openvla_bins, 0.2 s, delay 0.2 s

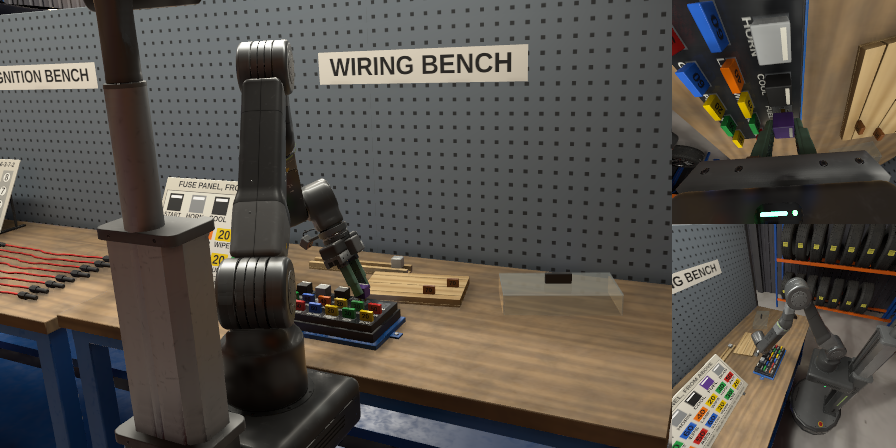R 56 144 1587, 44 90 4, 47 -27 84, 27. Base. Camera 659, -6 -96 -27

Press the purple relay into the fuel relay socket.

128 134 129 128 128 128 37 128 128 128
